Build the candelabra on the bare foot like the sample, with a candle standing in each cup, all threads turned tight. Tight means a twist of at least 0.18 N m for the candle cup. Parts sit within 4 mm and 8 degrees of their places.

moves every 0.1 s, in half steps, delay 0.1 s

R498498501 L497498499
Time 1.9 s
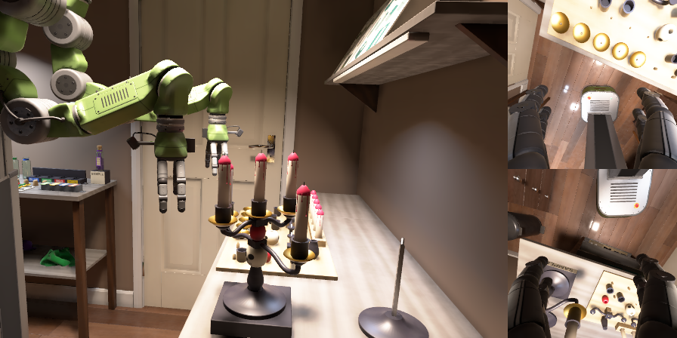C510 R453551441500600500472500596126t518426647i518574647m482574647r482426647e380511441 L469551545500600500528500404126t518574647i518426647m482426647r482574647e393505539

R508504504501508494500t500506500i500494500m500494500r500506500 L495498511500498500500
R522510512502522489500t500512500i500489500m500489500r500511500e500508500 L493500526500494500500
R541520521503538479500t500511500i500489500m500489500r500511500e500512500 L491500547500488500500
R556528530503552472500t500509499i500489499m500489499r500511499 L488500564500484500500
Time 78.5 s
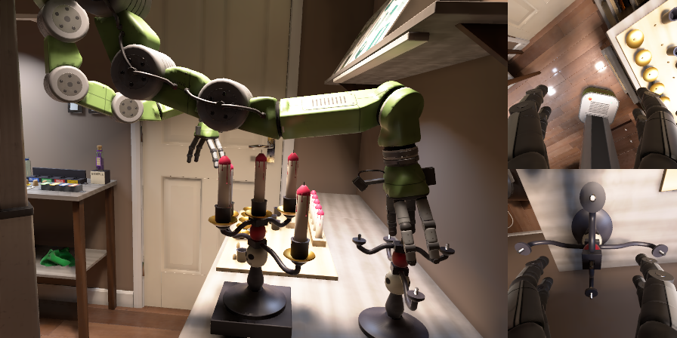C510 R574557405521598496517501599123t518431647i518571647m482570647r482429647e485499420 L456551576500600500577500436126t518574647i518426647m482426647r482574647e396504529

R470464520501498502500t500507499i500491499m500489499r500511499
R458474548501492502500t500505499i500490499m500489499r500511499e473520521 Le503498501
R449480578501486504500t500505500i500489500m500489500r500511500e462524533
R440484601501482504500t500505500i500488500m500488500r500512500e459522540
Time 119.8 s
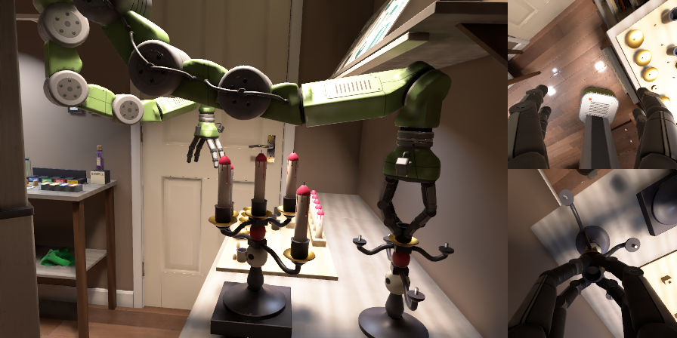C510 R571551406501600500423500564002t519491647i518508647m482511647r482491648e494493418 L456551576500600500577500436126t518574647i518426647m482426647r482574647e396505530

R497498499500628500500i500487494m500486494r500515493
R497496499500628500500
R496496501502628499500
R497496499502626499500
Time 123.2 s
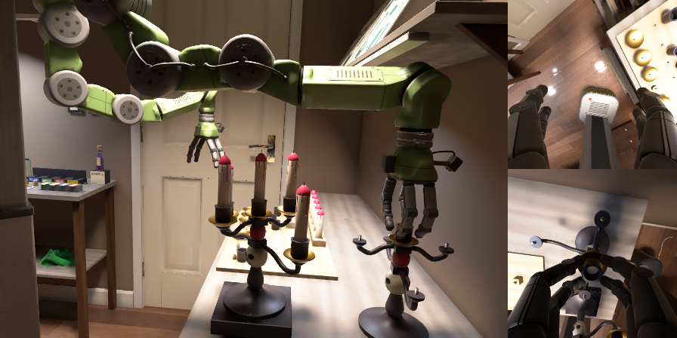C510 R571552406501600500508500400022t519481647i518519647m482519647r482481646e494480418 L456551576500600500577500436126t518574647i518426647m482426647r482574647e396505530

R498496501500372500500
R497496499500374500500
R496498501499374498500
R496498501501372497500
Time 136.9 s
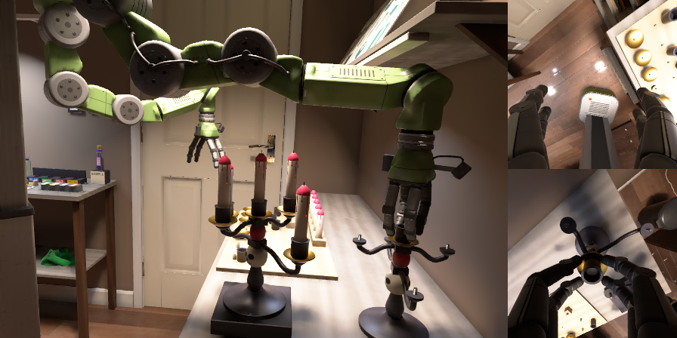C510 R571552405500600500436500423030t519478646i518523647m482523647r482477646e495477418 L456551576500600500577500436126t518574647i518426647m482426647r482574647e396505530

Ri500497500m500498500
R497498502r500502500
hold
hold
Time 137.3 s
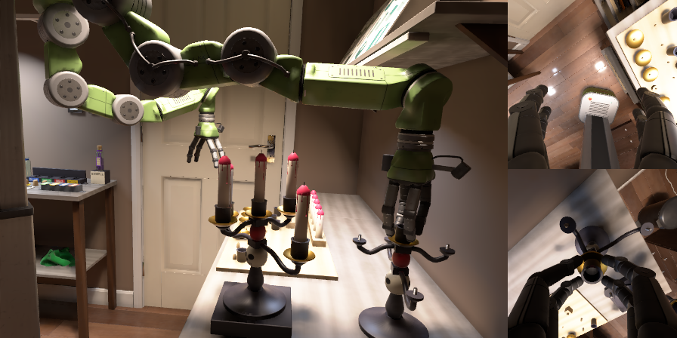C510 R571552406500600500436500423026t519479646i518521647m482521647r482478647e495477418 L456551576500600500577500436126t518574647i518426647m482426647r482574647e396505530

hold
Rt500497501i500502501m500502501r500498501
Rt500485504i500515503m500515503r500486503
Rt500470505i500534504m500534504r500467504
Rt500458501i500544500m500545500r500456500
Rt500461496i500538496m500539496r500461496
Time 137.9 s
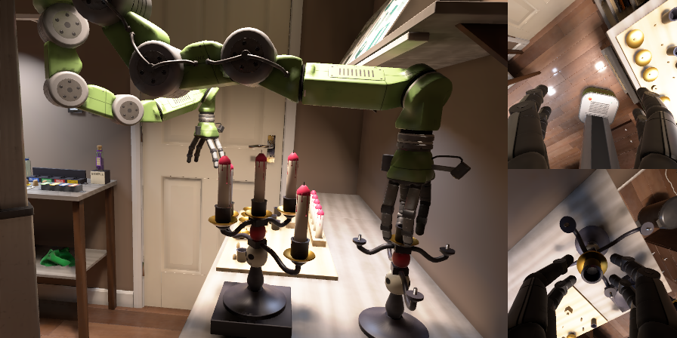C510 R571552406500600500436500423055t519464651i518535650m482535651r482465650e495477418 L455551576500600500577500436126t518574647i518426647m482426647r482574647e396505530

Rt500476495i500524495
Ri500511497
Rt500497499
hold
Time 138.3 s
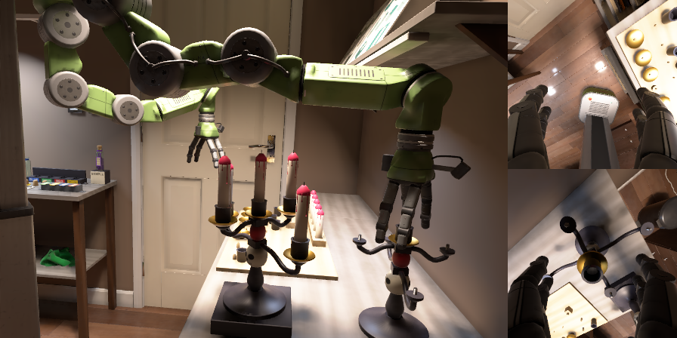C510 R571552406500600500436500423126t519427647i518573647m482573647r482427647e495477418 L456551576500600500577500436126t518574647i518426647m482426647r482574647e396505530

hold
R503484493t500511500i500495500m500495500r500506500e507504496 Le503498501
R510472486t500513500i500489500m500489500r500511500e512504492 Le503496501
R508474487500498500500i500489500m500489500r500512500
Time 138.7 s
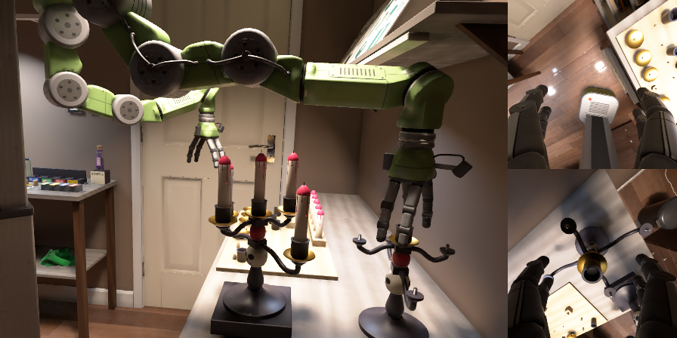C510 R572551405500600500436500424123t519432647i518571647m482571647r482430647e495477418 L455551576500600500577500436126t518574647i518426647m482426647r482574647e396505530

R502486499500494500500t500507499i500489499m500489499r500511499
R483500528500490500500t500506500i500489500m500489500r500511500
R464508561499486498500t500505500i500489500m500489500r500512500
R444514588499482498500t500505500i500488500m500488500r500513500
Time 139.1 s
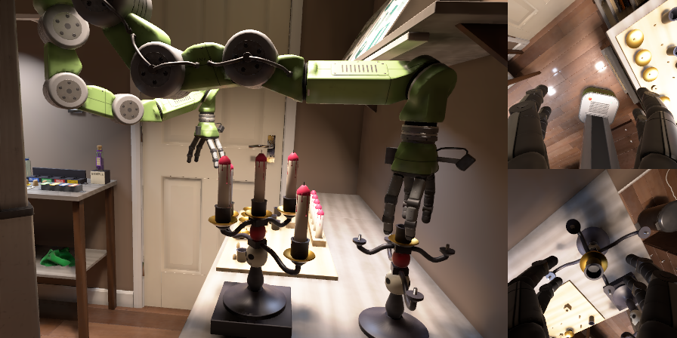C510 R571549407500600500439500420098t519442647i518556647m482556647r482445646e496478418 L456551576500600500577500436126t518574647i518426647m482426647r482574647e396505529

R433514605500480500500t500506500i500489498m500489498r500512496
R428516611501478502500t500507500i500488494m500488494r500512491
R429518613501478502500t500508500i500488488m500488488r500513486
R428522611501476502500t500509498i500489487m500489487r500505494
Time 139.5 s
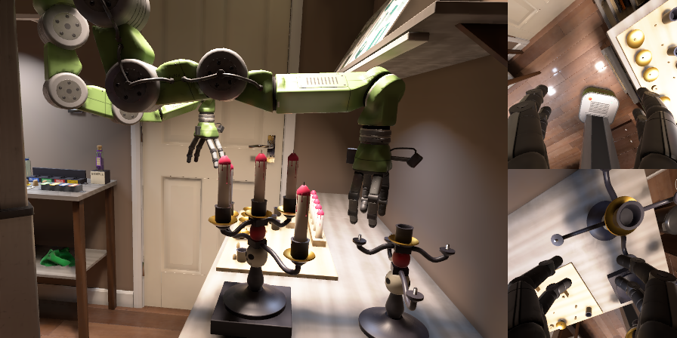C510 R558552428501600500452500412075t519450647i518541643m482541643r482461641e482485427 L455551577500600500577500436126t518574647i518426647m482426647r482574647e396505530

R428522611501476502500t500509494i500496493m500496493r500504493
R425520611501474502500t500509490i500498495m500498495
R423518612501470502500t500510488
R422518610500466500500t500505494i500499498
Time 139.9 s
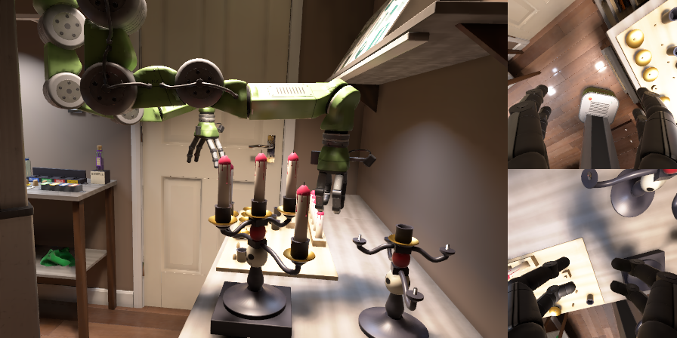C510 R546556448501600500465500406057t519460641i518534633m482533633r482467633e469489436 L456551576500600500577500436126t518574647i518426647m482426647r482574647e396505529

R420520610500464500500t500503496
R417522606501462502500t500502498i500499500m500499500r500501500
R417520602501458502500t500501502i500495499m500495499r500505499
R414522601501452502500t500499501i500499500m500500501r500500499
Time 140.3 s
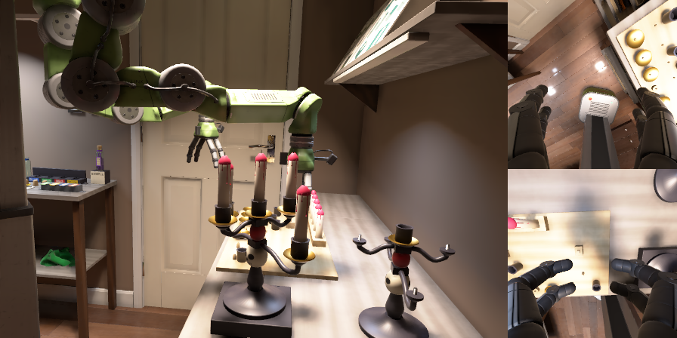C510 R528561473501600499493499400049t519467633i518532631m482532631r482468631e458491441 L455551576500600500577500436126t518574647i518426647m482426647r482574647e396505529

R412522598501450502500t500500499m500499500r500500499
R412530595501452502500t500501496i500503500m500502500r500497500
R414538594501456502500i500502500
R418554589501462502500r500499501
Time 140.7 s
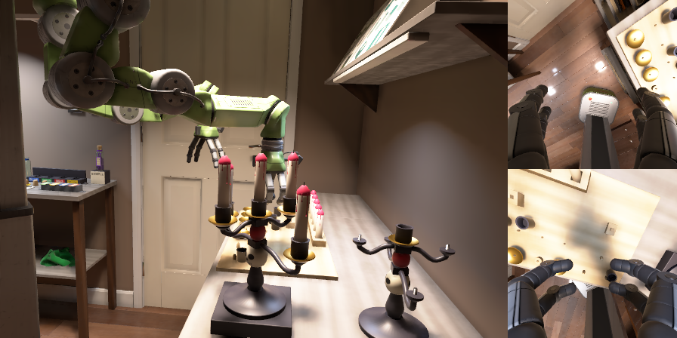C510 R512565490501600499523499403048t519467633i518531631m482531631r482469631e450493445 L455551576500600500577500436126t518574647i518426647m482426647r482574647e396505529

R426566584503472501500m500501500
R439576567503484501500
R452576554
R469562536
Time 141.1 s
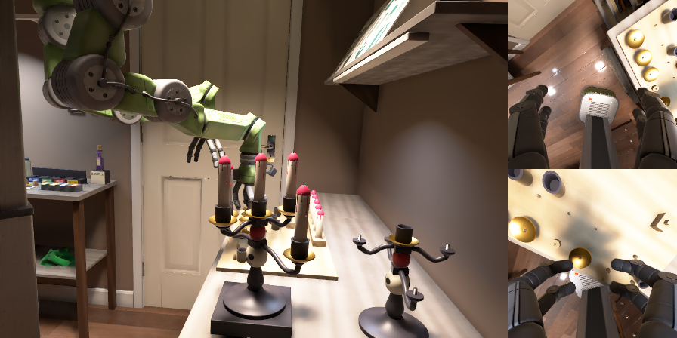C510 R497578507501600499543499410049t519468631i518532631m482532631r482468631e447498451 L455551577500600500577500436126t518574647i518426647m482426647r482574647e396505529

R481544522
R490524509
R496510501502502499500
R499500498
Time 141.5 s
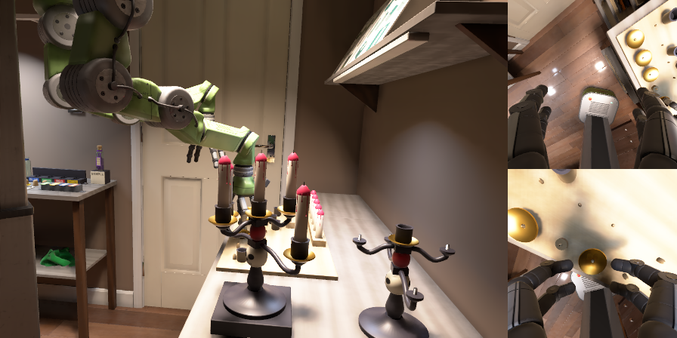C510 R493588513500600499543499410049t519468631i518532631m482532631r482468631e447501455 L455551577500600500577500436126t518574647i518426647m482426647r482574647e396505529

hold
hold
hold
R502500499
R503500498
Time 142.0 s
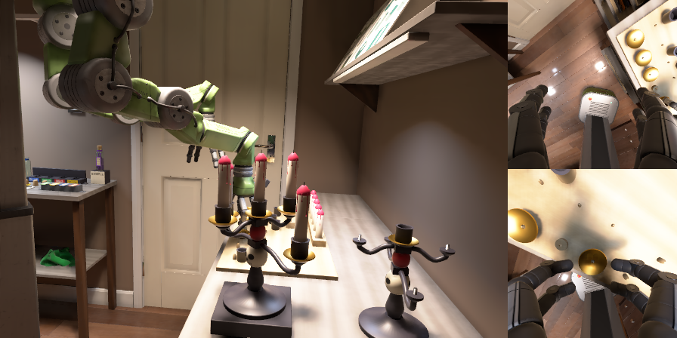C510 R493588513501600500543499410049t519468631i518532631m482532631r482468631e447502454 L455551577500600500577500436126t518574647i518426647m482426647r482574647e396505530

hold
hold
hold
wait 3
R498520497501500502500 Le500492500
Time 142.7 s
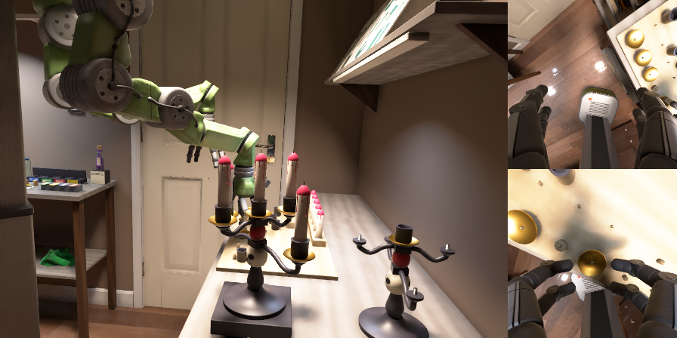C510 R493588513501600500543499410049t519468631i518532631m482532631r482468631e448502455 L455551576500600500577500436126t518574647i518426647m482426647r482574647e396505530

R498542497t500502499i500497499m500497499r500503499
R498550497t500505499i500495499m500495499r500505499
R500542500500500500500i500495500
R499524498t500504500i500495500m500495500r500505500
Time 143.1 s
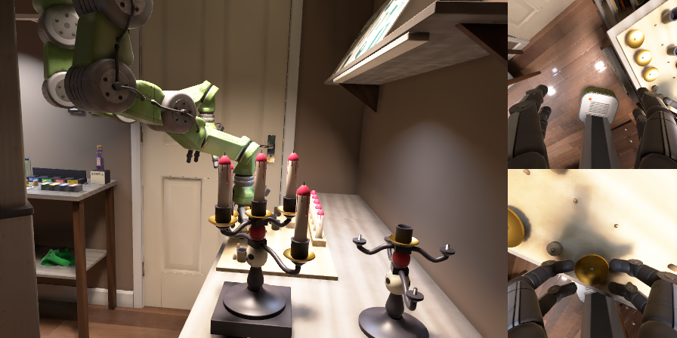C510 R493596512500600500543500410043t519471630i518529630m482529630r482471631e449504456 L455551576500600500577500436126t518574647i518426647m482426647r482574647e396504529

Ri500498500m500498500r500502500
Rt500502500i500497499m500497500r500503499
Rt500503499i500497498m500497498r500503498
Ri500497499m500496499r500504499
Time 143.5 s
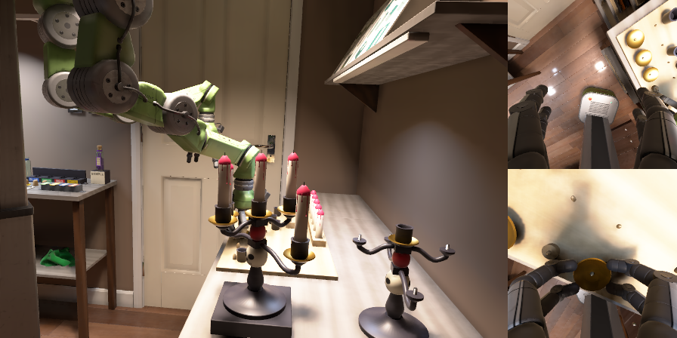C510 R493598513500600500543500410037t519473631i518526630m482527630r482473631e449505457 L455551577500600500577500436126t518574647i518426647m482426647r482574647e396504529

R499500498m500498500r500502500
hold
Rm500499500
hold
Rm500498500r500502500
Rm500498499r500503499
hold
R499498498t500502500i500498500
R501478490500498500500e496502491
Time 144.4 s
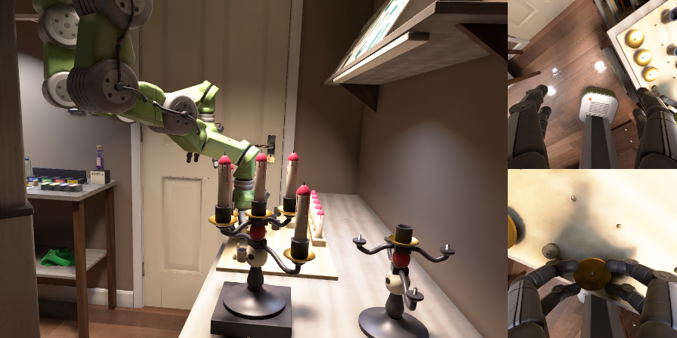C510 R493598513500600500543500410034t519475630i518525630m482525629r482475630e449505457 L455551576500600500577500436126t518574647i518426647m482426647r482574647e396504529

R506454477500496500500e489500476
R515430454500490500500e483492461 Le501500502
R520416433500486500500
R524406421500484500500e478486450
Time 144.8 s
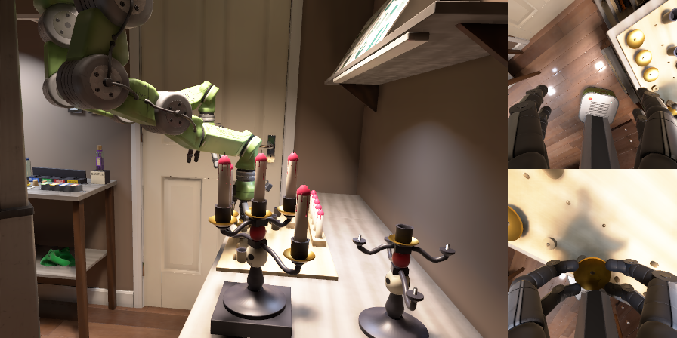C510 R495588507500600500547500412034t519475631i518525630m482525630r482476630e447504452 L455551577500600500577500436126t518574647i518426647m482426647r482574647e396504529

R528402416500482500500e479498451
R533402413498482501500e485512460 Le504500502
R536408411498482501500
R546418407498482501500
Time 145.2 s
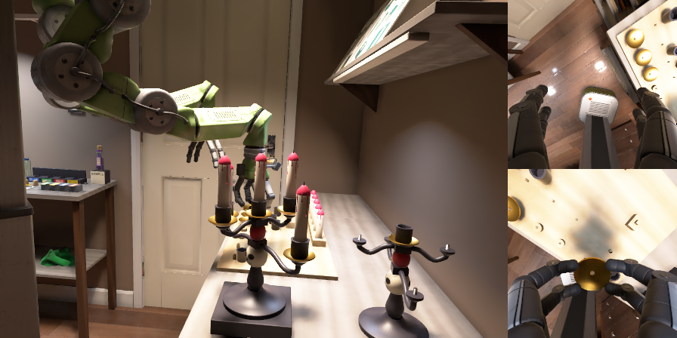C510 R501569490500600501557501418034t519475631i518525630m482525630r482476630e442504441 L455551576500600500577500436126t518574647i518426647m482426647r482574647e396504529

R556430400498484501500
R568450397497488499500t500502499i500497499m500498500r500501500
R577470395497490499500
R583492398497492499500
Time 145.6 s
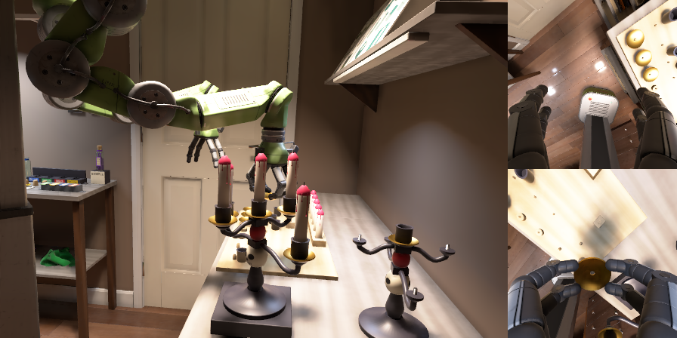C510 R513557470500600501565501424034t519475631i518525630m482525630r482476630e443500436 L455551576500600500577500436126t518574647i518426647m482426647r482574647e396504529

R586506399497494499500
R583508394499494498500
R577502388499494498500
R568496382499494498500
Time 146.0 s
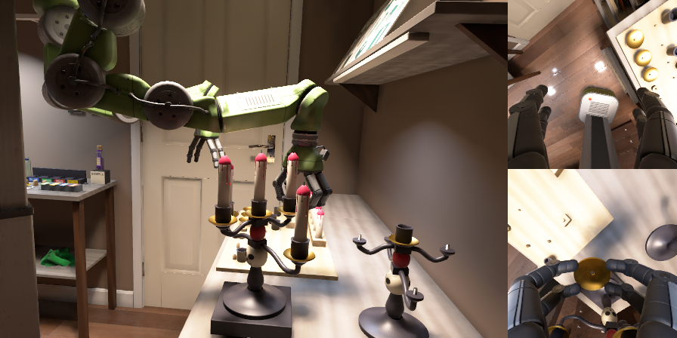C510 R528557452499600500569501427034t519475630i518525630m482525630r482476630e453500435 L455551576500600500577500436126t518574647i518426647m482426647r482574647e396504529

R561492379499494498500
R554488377499494498500
R552484376499492498500
R549480376499492498500
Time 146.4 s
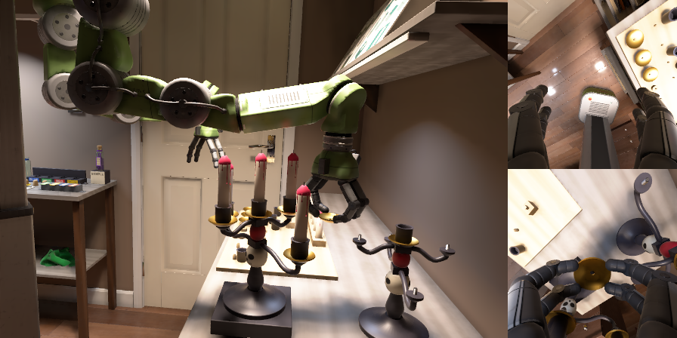C510 R541556428499600501572501430034t519475630i518525630m482525630r482476630e465499428 L455551576500600500577500436126t518574647i518426647m482426647r482574647e396504529

R546478375499492498500
R543480374498494497500
R542482373498494497500
R539490372499492498500
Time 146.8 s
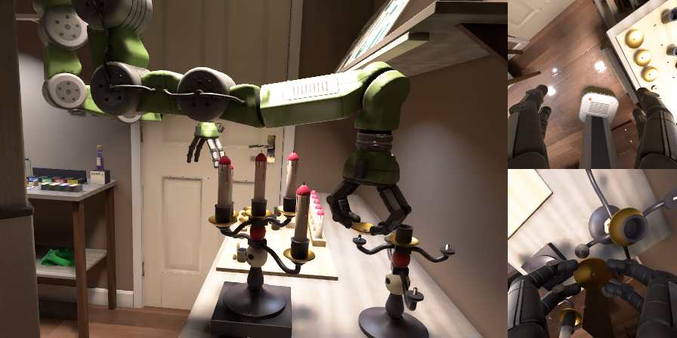C510 R552553399499600501576501435034t519475630i518525630m482525630r482476630e476495418 L456551576500600500577500436126t518574647i518426647m482426647r482574647e396504529

R539498375499490498500
R533518388499490498500
R525532411496490498500
R511542444496492498500
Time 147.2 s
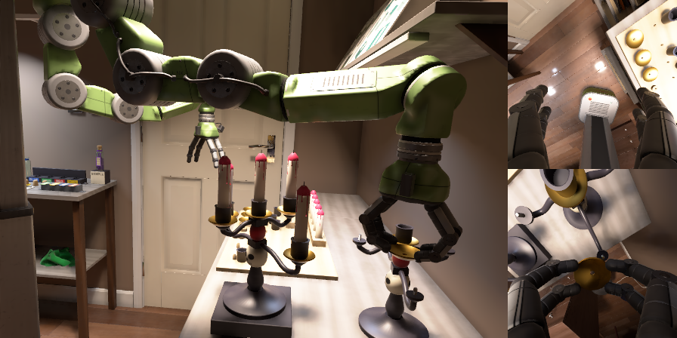C510 R560555376499600501580502440034t519475630i518525630m482525630r482476630e488489405 L456551576500600500577500436126t518574647i518426647m482426647r482574647e396504529

R502540474498494497500
R498524494
hold
Ri500499499m500499499r500500501
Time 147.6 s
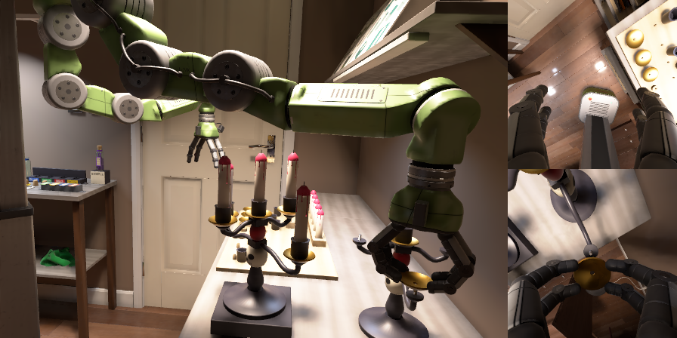C510 R561562370500600500582500443034t519475630i518525630m482525630r482476630e491489401 L456551576500600500577500436126t518574647i518426647m482426647r482574647e396504529

hold
hold
hold
R496498501
R494496502
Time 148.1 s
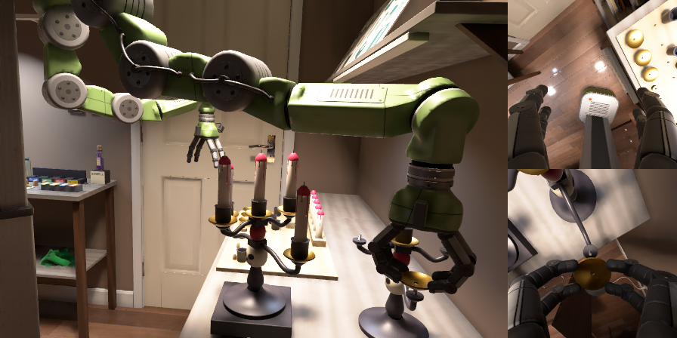C510 R561562370500600500582500443034t519475630i518525630m482525630r482475631e490489401 L456551576500600500577500436126t518574647i518426647m482426647r482574647e396504529

hold
hold
hold
hold
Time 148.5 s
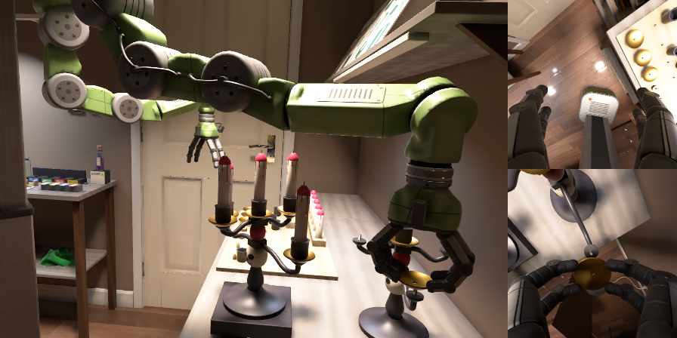C510 R561561370500600500582500443034t519475630i518525630m482525630r482475631e490490401 L455551576500600500577500436126t518574647i518426647m482426647r482574647e396504529

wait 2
R501502509e508486502 Le500492500
R507504517e513484505
R510506522e513490508
R507508522e511500509
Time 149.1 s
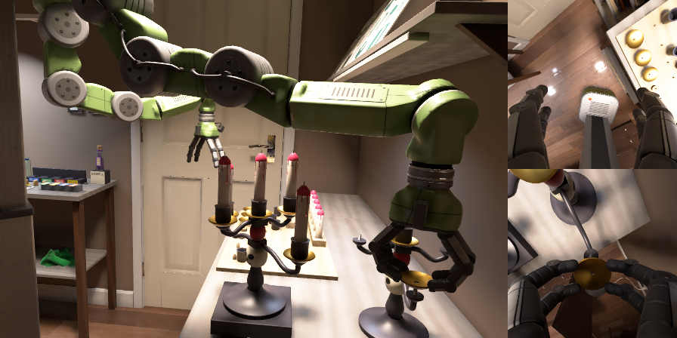C510 R562562372500600500582500443034t519475630i518525630m482525630r482475631e491488402 L455551576500600500577500436126t518574647i518426647m482426647r482574647e396503529

R507504517e509500506 Le503498501
R502502511
R498504504
R496508501
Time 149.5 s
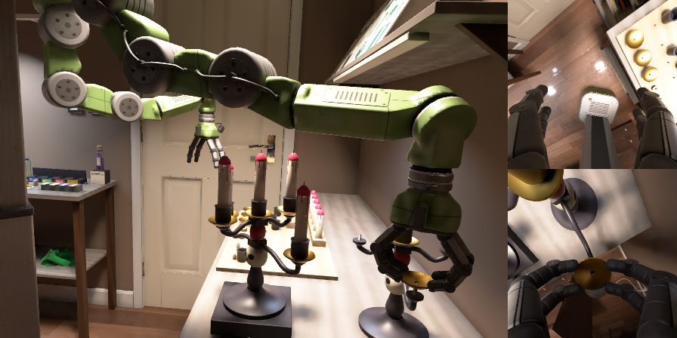C510 R564564375500600500582500443034t519475630i518525630m482525630r482475631e493488403 L456551576500600500577500436126t518574647i518426647m482426647r482574647e396503529

R496512501
R498512501
R498512501
R497510499
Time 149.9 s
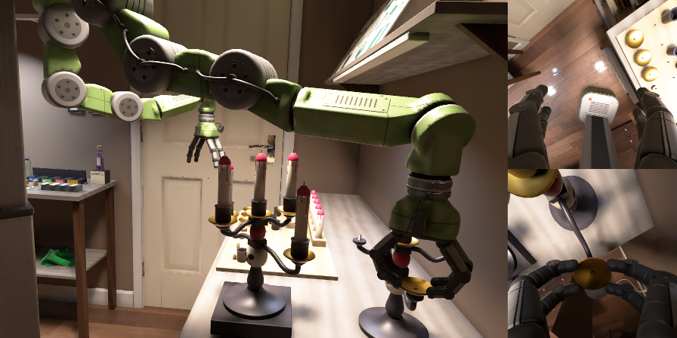C510 R564567375500600500582500443034t519475630i518525630m482525630r482475631e493489403 L455551576500600500577500436126t518574647i518426647m482426647r482574647e396503529

R496506501
R496500501i500499501m500499500r500501499
hold
hold
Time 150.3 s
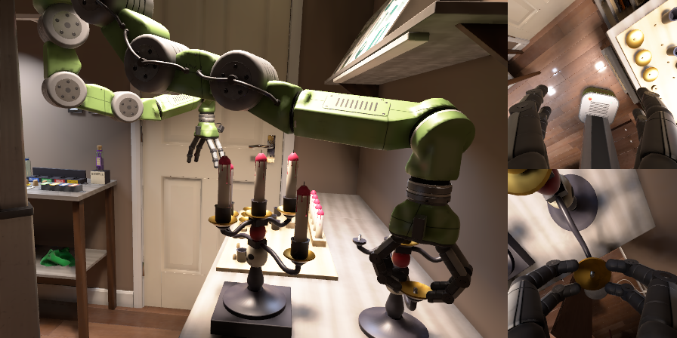C510 R564568375500600500582500443034t519475630i518525630m482525630r482475631e493489403 L456551576500600500577500436126t518574647i518426647m482426647r482574647e396503529

hold
Rt500501499
Ri500499500m500499500
Rt500499500i500501500m500501500r500499500
Rt500498500i500502500m500502500r500498500
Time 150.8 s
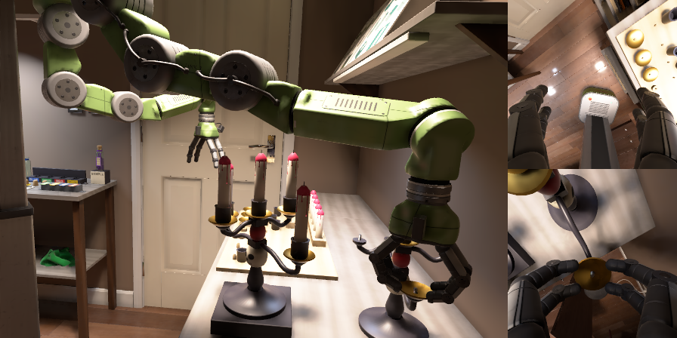C510 R564568375500600500582500443034t519475630i518525630m482525630r482476630e493489403 L455551576500600500577500436126t518574647i518426647m482426647r482574647e396503529

Rt500497500i500503500m500503500r500497500
Rt500497500i500503500m500503500r500497500
Rt500494501i500506501m500506501r500494501
Ri500504501
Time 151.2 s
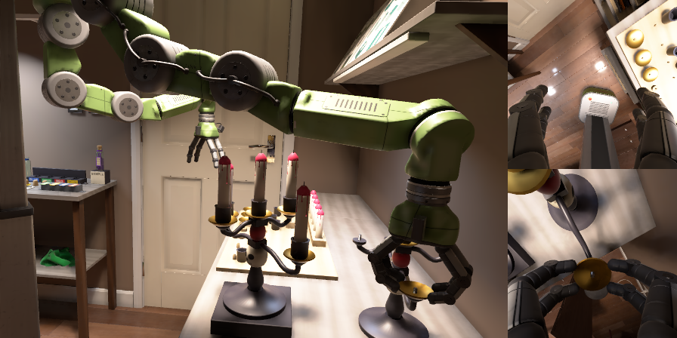C510 R564568375500600500582500443040t519472630i518528631m482528630r482473630e493489403 L456551576500600500577500436126t518574647i518426647m482426647r482574647e396503529

Rr500496501
Ri500501500
Ri500501500
Rr500499500
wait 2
R498472501500498500500
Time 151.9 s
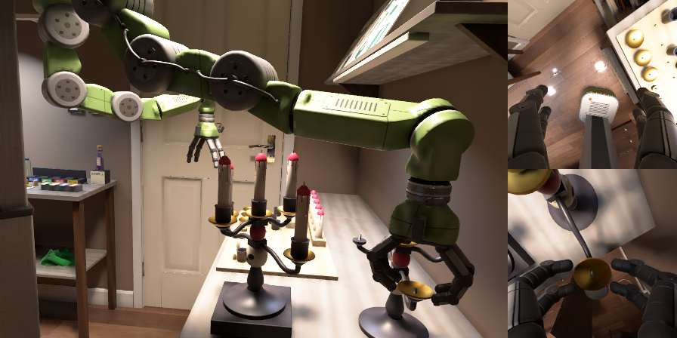C510 R564568375500600500582500443049t519468631i518532631m482532631r482468631e493489403 L456551576500600500577500436126t518574647i518426647m482426647r482574647e396503529

R499448503
R499432513500496500500
R495436528500494500500
R488444561500488500500
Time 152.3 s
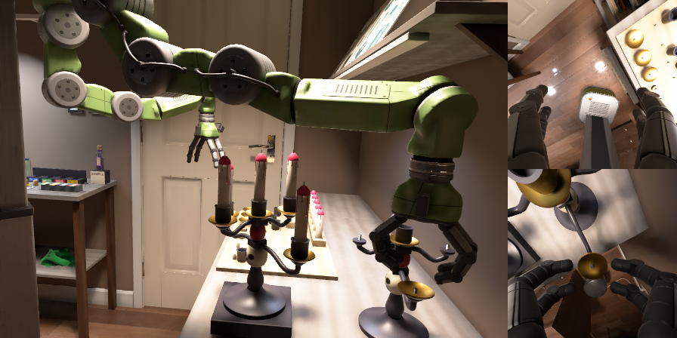C510 R564559377500600500583500444049t519468631i518532631m482532631r482468631e492487404 L456551576500600500577500436126t518574647i518426647m482426647r482574647e396503529

R482456594501486502500e473512549
R476468618501484502500
R474478626501484502500
R469488629501484502500
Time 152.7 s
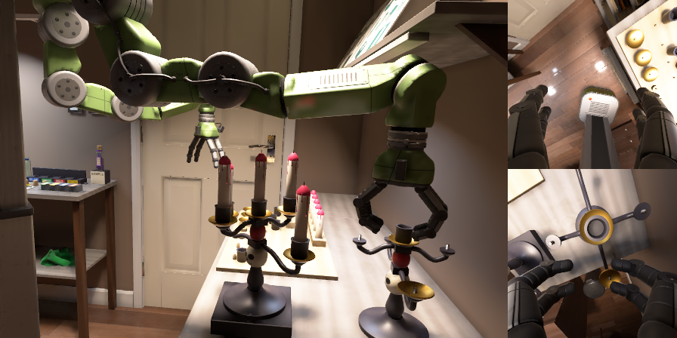C510 R562551393500600500588500452049t519468631i518532631m482533631r482468631e486488413 L455551576500600500577500436126t518574647i518426647m482426647r482574647e396503529

R465492630501486502500
R460500626501488502500
R454506625501490502500e457518551
R448512624503492501500e455520547
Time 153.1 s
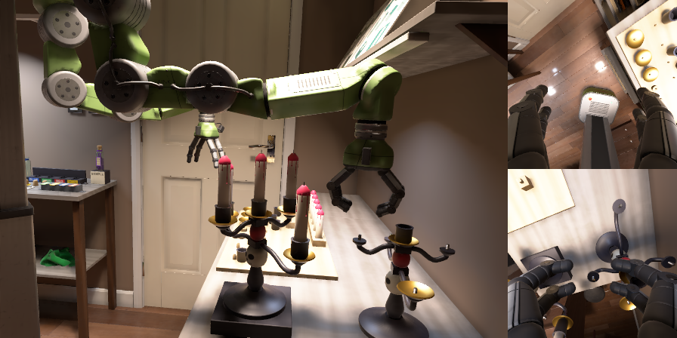C510 R554549422500600499592500462049t519468631i518532631m482533631r482468631e478491425 L456551576500600500577500436126t518574647i518426647m482426647r482574647e396503529

R445514622503492501500e454518543
R441520620501494502500e455518540
R438524616501496502500
R436528613
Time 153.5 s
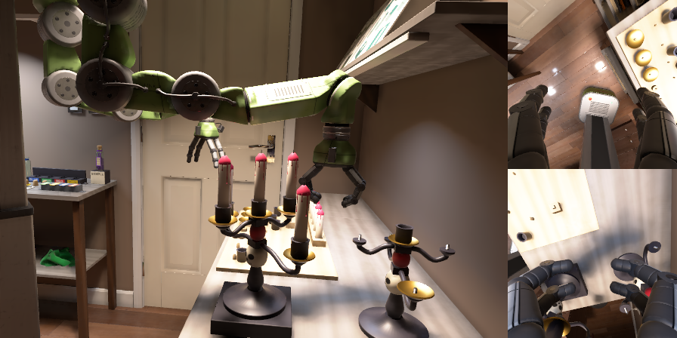C510 R543553446500600499594500466049t519468631i518532631m482533631r482468631e468495434 L455551576500600500577500436126t518574647i518426647m482426647r482574647e396503529

R434528610503496501500
R430532607501494502500
R429534606501492502500
R423538600500486500500
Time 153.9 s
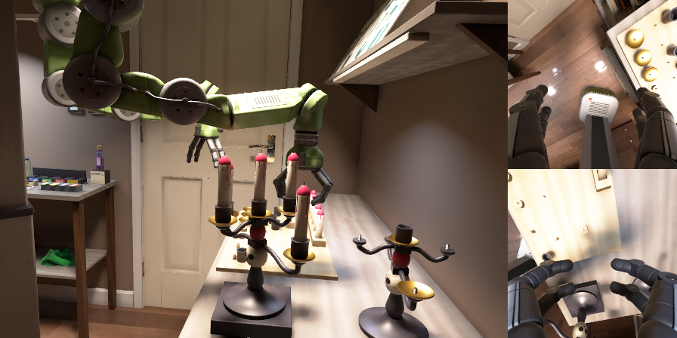C510 R531558466500600500595500469049t519468631i518532631m482533631r482468631e459498440 L455551576500600500577500436126t518574647i518426647m482426647r482574647e396503529

R421542590502478499500
R422546562503468501500
R429544534503460501500
R447534504501462502500e467528486 Le501498502
